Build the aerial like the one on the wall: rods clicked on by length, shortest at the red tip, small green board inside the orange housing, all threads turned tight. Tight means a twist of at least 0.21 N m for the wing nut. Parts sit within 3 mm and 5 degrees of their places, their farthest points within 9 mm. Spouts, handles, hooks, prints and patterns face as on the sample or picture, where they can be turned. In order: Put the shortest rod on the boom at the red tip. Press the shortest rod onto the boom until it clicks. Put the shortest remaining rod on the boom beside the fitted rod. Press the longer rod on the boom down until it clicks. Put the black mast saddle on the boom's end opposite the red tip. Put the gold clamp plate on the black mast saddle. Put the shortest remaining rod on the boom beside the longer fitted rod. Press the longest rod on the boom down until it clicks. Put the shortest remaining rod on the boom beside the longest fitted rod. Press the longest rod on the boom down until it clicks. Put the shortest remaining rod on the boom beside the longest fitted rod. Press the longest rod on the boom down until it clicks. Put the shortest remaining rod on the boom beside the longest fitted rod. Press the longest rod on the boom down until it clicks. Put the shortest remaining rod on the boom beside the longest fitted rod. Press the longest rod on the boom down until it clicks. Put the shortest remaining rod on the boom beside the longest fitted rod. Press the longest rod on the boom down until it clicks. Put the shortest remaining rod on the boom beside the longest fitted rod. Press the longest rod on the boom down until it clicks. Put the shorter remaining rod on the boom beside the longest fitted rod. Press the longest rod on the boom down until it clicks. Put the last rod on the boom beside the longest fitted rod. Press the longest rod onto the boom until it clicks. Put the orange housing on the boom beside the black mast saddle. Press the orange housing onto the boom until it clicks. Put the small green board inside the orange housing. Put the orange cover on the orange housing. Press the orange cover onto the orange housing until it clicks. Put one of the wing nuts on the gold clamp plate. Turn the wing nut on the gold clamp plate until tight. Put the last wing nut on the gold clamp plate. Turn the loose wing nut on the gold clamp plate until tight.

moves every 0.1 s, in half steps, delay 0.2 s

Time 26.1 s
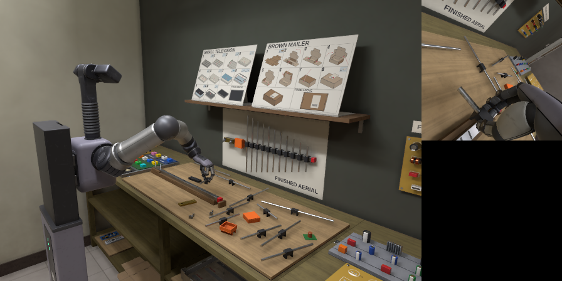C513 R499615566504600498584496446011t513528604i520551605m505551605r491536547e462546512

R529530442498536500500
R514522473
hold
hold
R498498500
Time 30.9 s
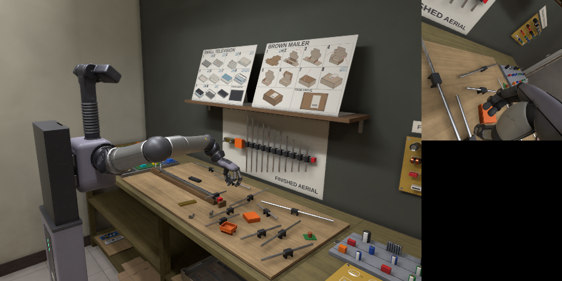C513 R527610538508600497593492464021t512522605i520555605m506556606r492533555e457562486

R607534446500424502500
R597550453500428500500
R573562467500442498500
R548568480500458496500
R525554494500476496500
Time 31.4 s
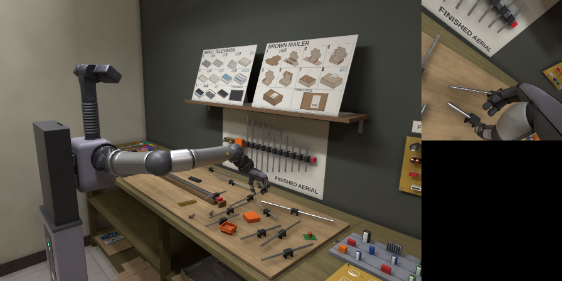C513 R551615526504600501598496521020t512523604i520555605m506556606r492533555e460570487

R508530499500488498500
hold
hold
hold
hold
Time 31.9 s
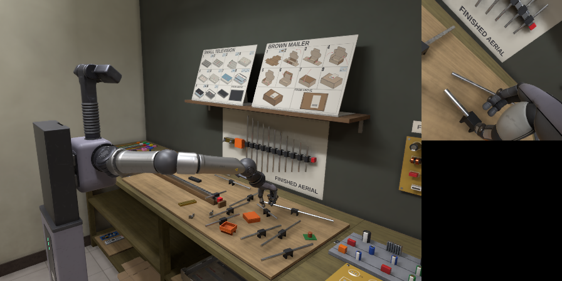C513 R558625523505600502591495540020t512523604i520555605m506556606r492533555e464572493

hold
hold
R498498504
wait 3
R498516500
R498532500
R498538500
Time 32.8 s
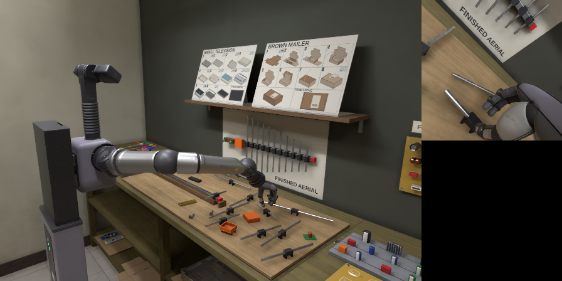C513 R558625524505600502591495540020t512523604i520555605m506556606r492533555e464572493

R498532500
R498520500
hold
hold
hold
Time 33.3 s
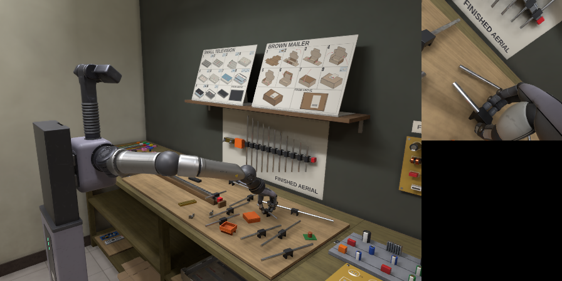C513 R558632523505600502591495540020t512523604i520555605m506556606r492533555e465574494

Rt500503500i499496500m500495500
Rt500504500m500494500
Rt500504500i500496500m500494500
Rt500504500i500496500m500494499
Rt500499500i500495500m500499499
Rt500504499i500499500m499497499
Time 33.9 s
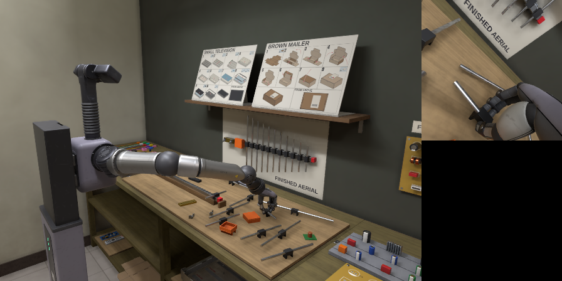C513 R558632523505600502591495540014t513525605i520552605m506551606r492533555e465574494

R496498502t501512496i499497498m499495497r500501498
Rt502519494i499495497m499492496r500500497
R496492502500502500500i499493497m500491496
R496462504500508500500r500500498
R487430507500516500500r500500498
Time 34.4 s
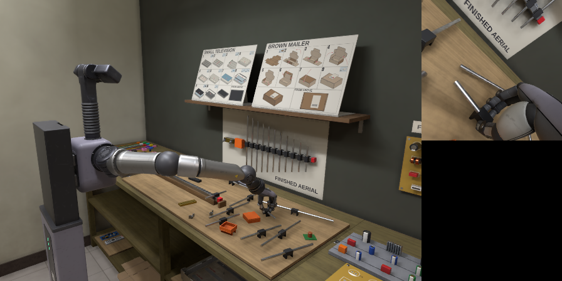C513 R558632523505600502591495540011t513526604i520551605m505550605r492534553e465574494

R466406521500532500500r500500498
R445402533500546500500r500500498
R419412547498560500500e467470463
R396428561498570500500r500501498e475490470
R377448573498576498500e488500483
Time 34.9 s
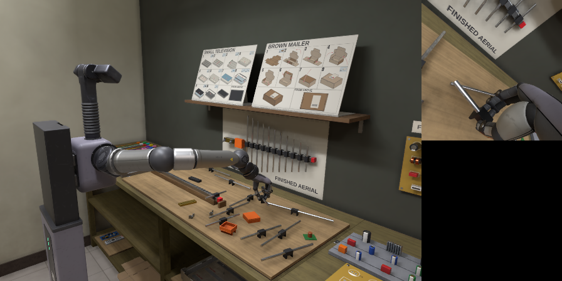C513 R552617527504600501598495521011t513527604i520551605m506550605r492534550e461569489

R366466580498578498500e499484506
R362482582498578498500r500501498e511456535
R358492583498578500500e516430562
R360508584498578502500e520418586
R364528582500578504500e522420606
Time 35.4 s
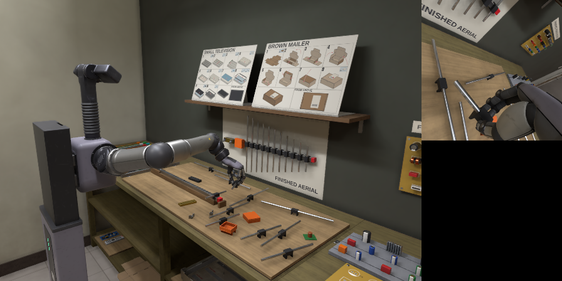C513 R526609543505600497594494466011t513527604i520551605m506550605r491535548e458565487

R387550568500568504500e525446605
R422566545500552504500e524478585
R458562524498532504500e521500556
R481540508500516502500
hold
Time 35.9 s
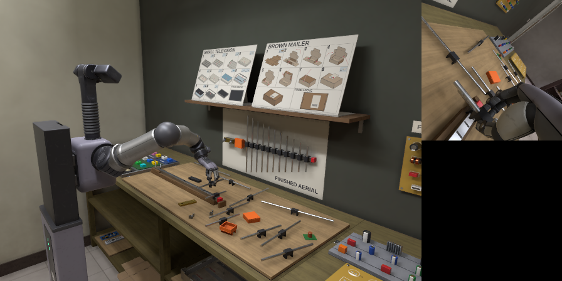C513 R502617557503600495567494426011t513527604i520551605m506550605r491536547e463551506

hold
hold
R498500502
R500502502500498502500
R502506502500494504500
R502512500502494504500
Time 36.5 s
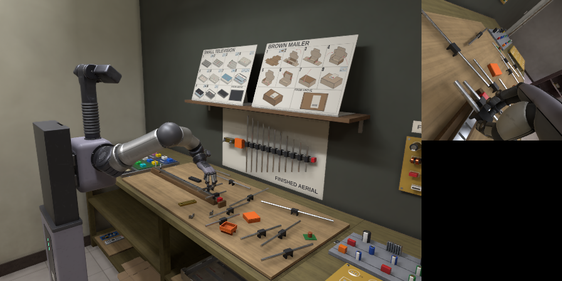C513 R501620557502600495564495423011t513527604i520551605m506550605r491536547e464552510

R500522500
R500526500
R498526500
R498518502
R498510502
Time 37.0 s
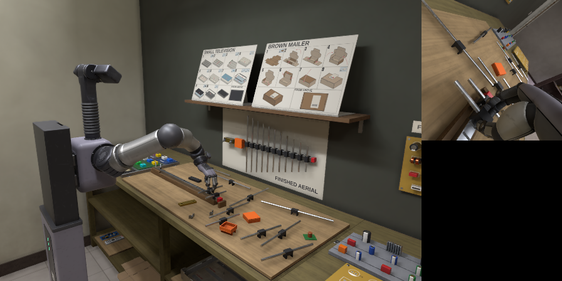C513 R501624557500600496566497425011t513527604i520551605m506550605r491536547e465553510

hold
hold
Rt501512496i499495498m499494497
R498500502t500504499i500498499m500498499
Rt500499500i500501500m500501500
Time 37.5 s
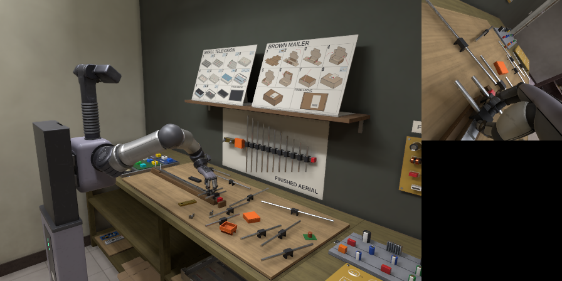C513 R501626557500600495566496425011t513527604i520551605m506550605r491536547e465553511

R498496500t500498500i500502500m500502500
R498484502498498498500t500497500i500503500m500503500
R498472500497498494500
R498470500495500491500m500502500
R500476496493500489500m500503500r500499503
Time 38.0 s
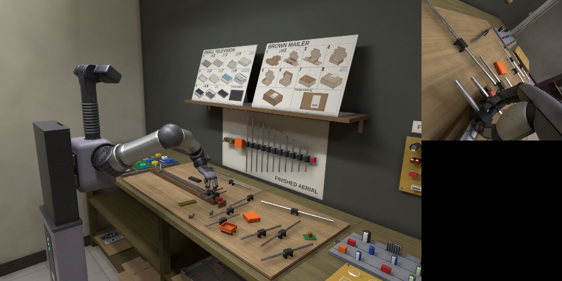C513 R501625557501600495566496425017t513523604i520554605m506552605r491536547e465553510

R507488489495500491500m499503500r500499504
R512496481495500491500i499501500m499502500r500499505
R510504481r500499505
R505510486r500499504e503512490
R500516496r500500503
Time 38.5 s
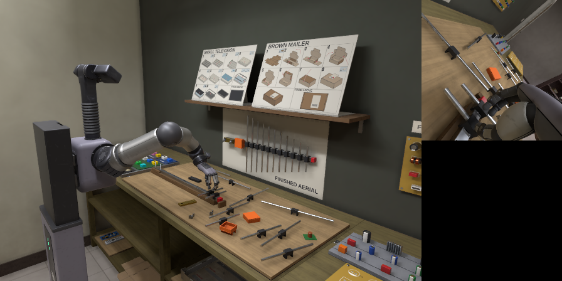C513 R503621555507599491566489426020t513523604i520555605m505556605r492534551e464551510

R498522500
R498530502
R500536500i500500501
hold
Rt499495502
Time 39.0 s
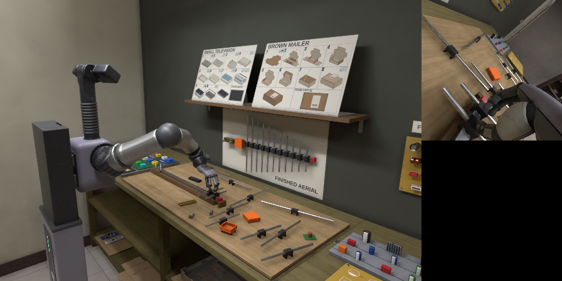C513 R503623555509599492566488426017t513526603i520555605m505556605r492534555e465553509

R504532496t499493503
Rt499492503
Rt499491504
R505526494t500484504i500505500m500505501
R504498496496494504500t500481503m500505500
R501472508498486504500t500479503
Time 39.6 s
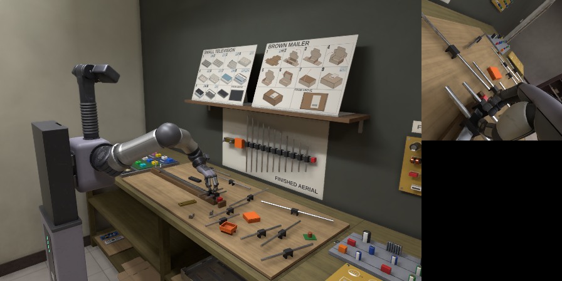C513 R502623555509599492566488426014t513529602i520555606m505556605r492534555e465553510

R486462547500462504500t499479502e492484501
R468464587500440502500t499489500e496480520
R455478614502424502500t500504499e499480532
R455492622502420504500t500509499e501482538
R457498623502418504500t500508499e502486540
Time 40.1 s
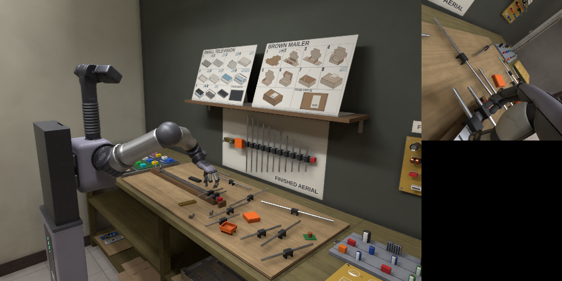C513 R501618561508599494578490439039t512508606i520560606m505561605r492534555e463550509

R457498625502418504500e504490541
R457498625502416504500e504494541
R456498627501416506500t500501500e506498543
R457498625501416506500e506502545
R457500625499418506500e506504549
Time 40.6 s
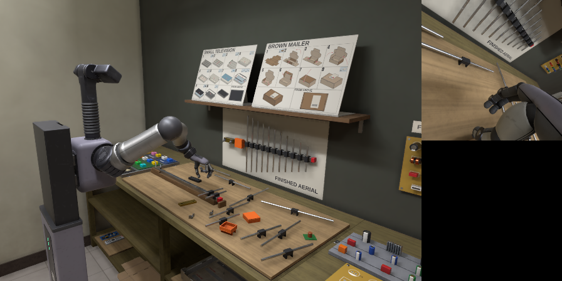C513 R492618588507600498600493495031t513517604i520560606m505561605r492534555e464547519

R457504625499418506500e507510555
R459514621500420504500
R467532595500432504500
R478548564500448502500
R489542533500470502500
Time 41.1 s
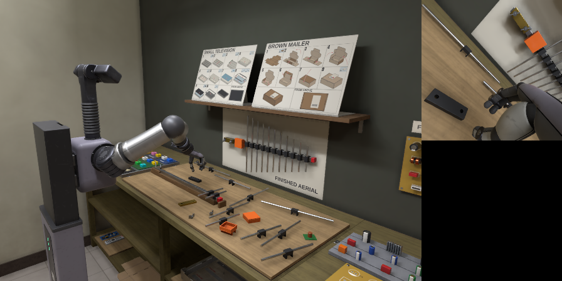C513 R483619614503600500584498554030t513518605i520560606m505561605r492534555e465548530

hold
R498506504502496500500
hold
hold
R500516498
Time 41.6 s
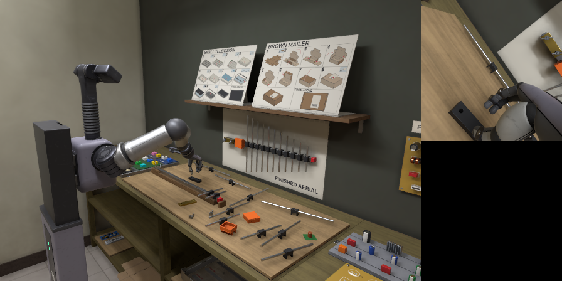C513 R480625623501600500569499572030t513518605i520560606m505561605r492534555e467552536

R498532498
R498542498
R498540500
R498534502
R498528500
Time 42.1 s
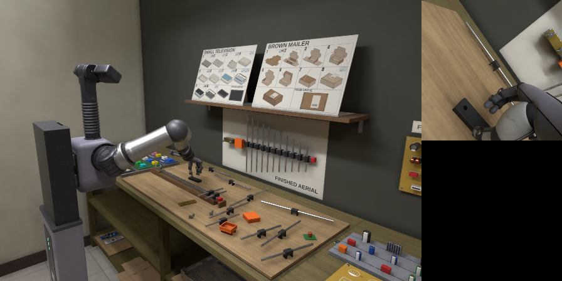C513 R480630622501600501569498572030t513518605i520560606m505561605r492534555e468554537

R498516500
hold
hold
Rt500504500i500494499m500496500
Rt500505500
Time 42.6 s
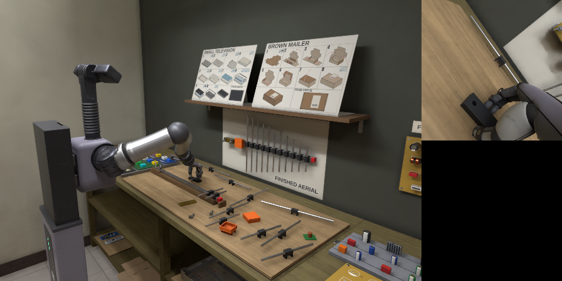C513 R480635622501600501569498572030t513518605i520560606m505561605r492534555e468556538

Rt500505500i500494500m500495500
Rt500506500i500496500m500495500
Rt500506499i500496500m500495500
Rt500502499i500501500m500495500
Rt501506499i500498500m500499500
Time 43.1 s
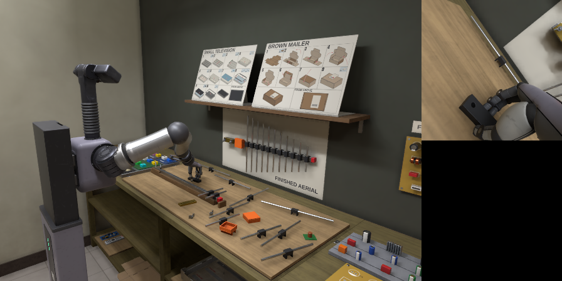C513 R480635622501600501569499572022t512520605i520554605m505555605r492534555e468556538

Rt501512498i499496499m500498499r500500499
Rt501518496i499493498m500496498r500500497
Rm500494497
R500496502t501517495i499492497m499493497
R498466502r500500498e497490488
R493430505r500500498e492474481
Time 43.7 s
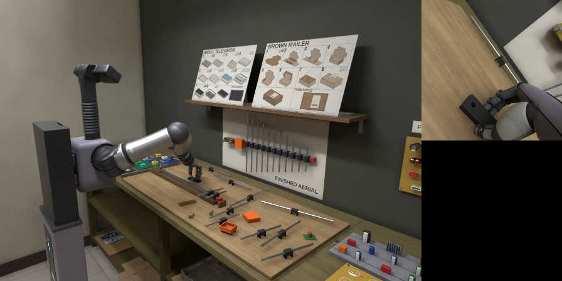C513 R480635622501600501569499572019t512521605i520553605m506554605r492534553e468556538

R477390512500502500500i499492498r500500498
R456370520500504500500
R425376533500506502500r500501498
R397396547498508502500e456442540
R376430559498508502500e452452566
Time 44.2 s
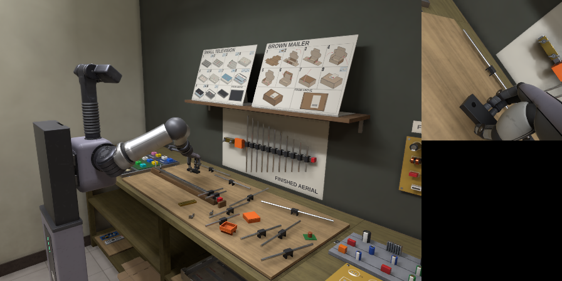C513 R477620624501600501570498571019t512522605i520553606m505554605r492534550e466549536

R364458564498508500500i499491497r500501498e446462585
R355482567500506500500e439470595
R353494567500506500500e433478600
R357516565500506502500e428492604
R370538560500506502500e430506602
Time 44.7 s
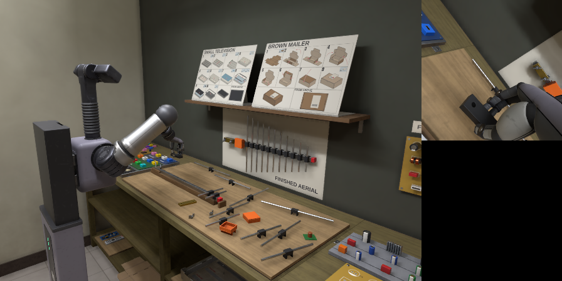C513 R452605636501600500574500567019t512522605i520553605m505554605r492536547e455539550

R406558544e446518583
R443566525500504500500e466524559
R475550510
hold
hold
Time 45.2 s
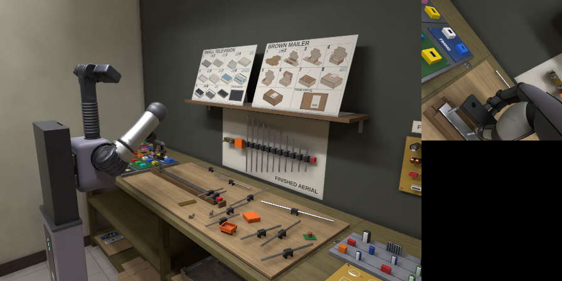C513 R427613647500600500577500564019t512522605i520553605m505554605r492536547e442540569

hold
hold
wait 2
R502500498
hold
hold
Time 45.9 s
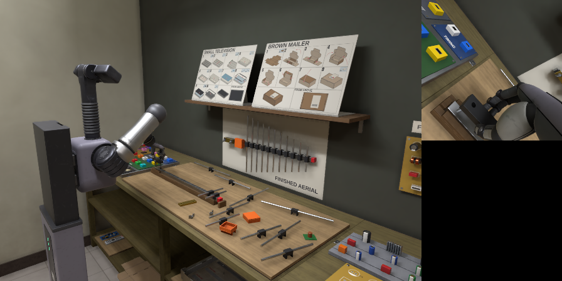C513 R426616648500600500577500564019t512522605i520553605m505554605r492536547e441541571

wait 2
R498502502500502500500
R498508504502504500500
R498518504502506500500
R498526502
R500534500
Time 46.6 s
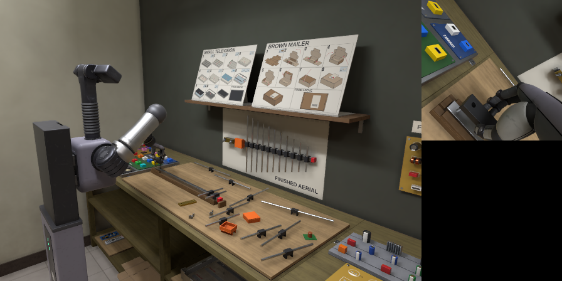C513 R427617648500600500577500563019t512522605i520553605m505554605r492536547e441541571

R500538500500502500500
R500534500
R498528500
R498516500
hold
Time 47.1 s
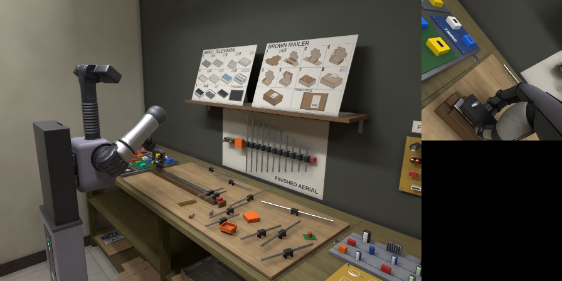C513 R427624648500600501579500561019t512522605i520553605m505554605r492536547e440544574

hold
Rt501512497i499494498m500494498
R500498500t500504499i500498499m500498499
Rt500499500i500501500m500501500
R500490498t500498500i500502500m500502500
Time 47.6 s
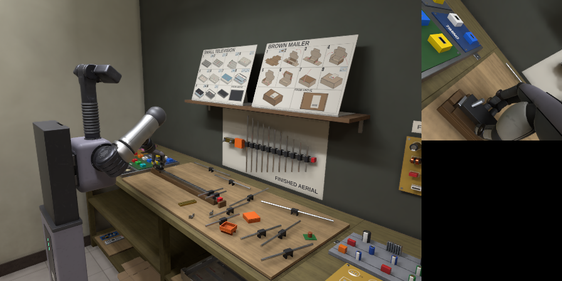C513 R427626648500600501579500561019t512522605i520553605m505554605r492536547e440545575

R500462496500504500500t500497500i500503500m500503500e505488486
R503432488500510500500t500496500i500504500m500504500e505474472
R520420454500528500500t500498500i500506500m500504500r500499504e508458453
R542430413500548500500t501500500i500504500m500503500e514448435
R559456379500562500500m500502500r500499505e521450424
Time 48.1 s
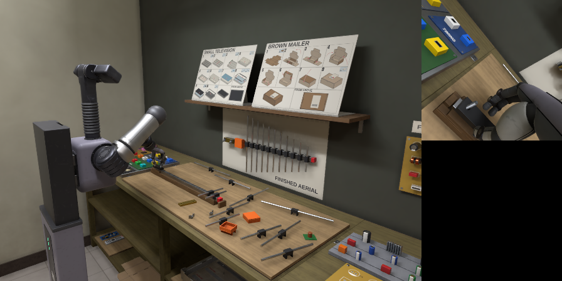C513 R427621648500600501580500559026t512518605i520556605m505557605r492536547e440543573

R569478364500568500500r500499504e523460420
R571494356498568500500r500499504e526470416
R571498356498568498500e526476414
R572500354498568498500e526482412
R572500354498570498500e524486410
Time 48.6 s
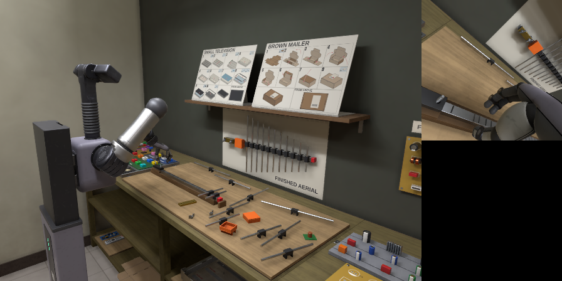C513 R439612624500600501598500522030t513518605i520560605m505561605r492534554e445533557

R572502354498570500500e525492404
R571502356498570500500e523498400
R571500356498568500500e522506394
R571500356498568500500e518514389
R571502356498568500500e514522387
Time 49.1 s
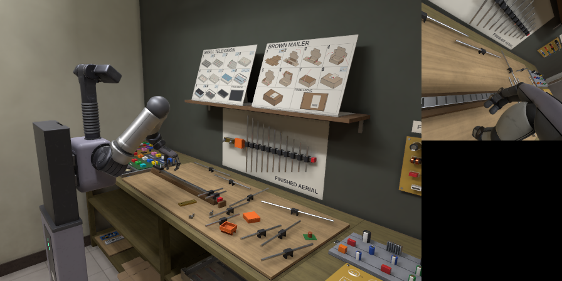C513 R455612593501600501596499471030t513518605i520560605m505561605r492534555e450530537

R569508358498570500500e512530389
R567528363498568500500e513540403
R559550377496566500500e517546425
R542568411496552500500e524542462
R525572448496536498500e526532496
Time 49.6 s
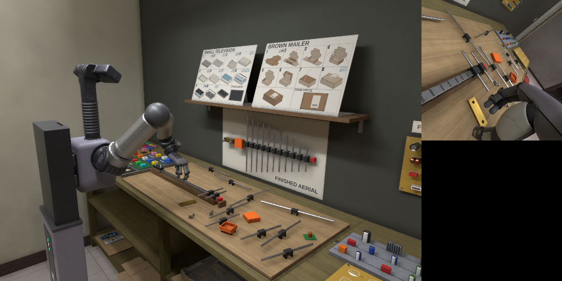C513 R470613562500600500570500428030t513518605i520560605m505561605r492534555e453535512

R510554479498518498500
hold
hold
hold
hold
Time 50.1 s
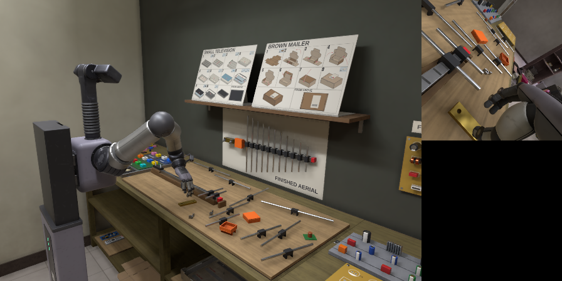C513 R476625550501600499549499413030t513518605i520560605m505561605r492534555e458542509

R498516502
R498532504
R498544502
R500544502
R500536502
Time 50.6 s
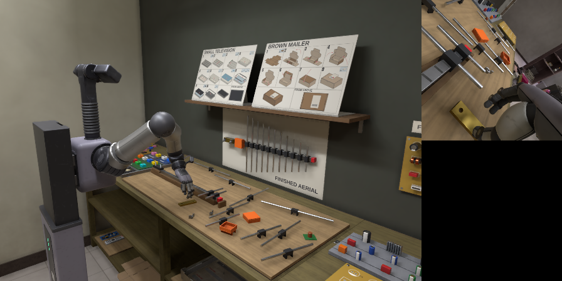C513 R476627550501600499549499413030t513518605i520560605m505561605r492534555e459542510

R498528502
R498516502
hold
hold
hold
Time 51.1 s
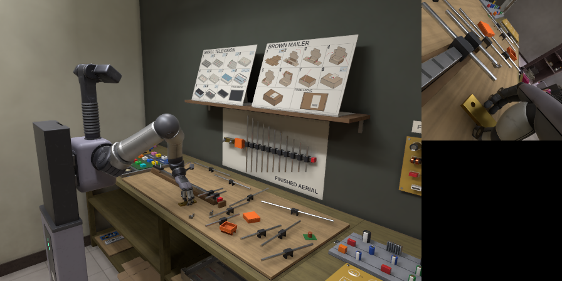C513 R476635550501600499549498413030t513518605i520560605m505561605r492534555e461544514

Rt500505500i500495500m500495500
hold
Ri500495500m500495500
Rt500506500i500495500m500495500
Ri500495500m500495500
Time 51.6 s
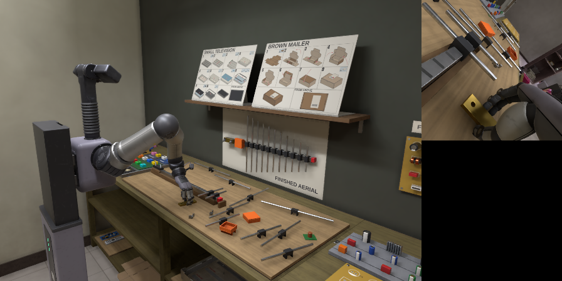C513 R476635551501600499550499413025t513519605i520556605m505557605r492534555e461544514

Rt500502500i500494500m500497500
Rt500507498i499498499m500498499
Rt501513496i499496498m500496497r500500498
Rt502519495i499495498m500495497
Rt502518495r500500497
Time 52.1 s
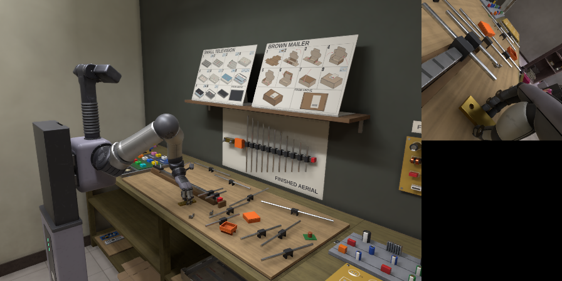C513 R476635551501600499549499413021t512519605i520553606m505553605r492534555e461544514

R500484500498496500500t501517496i499494498e497498490
R498450502498492500500m500495498r500500498e482486474
R488410521498478500500m500494498r500500498e467468469
R471384550500458500500r500500498e458454480
R457386580500442500500e459448508
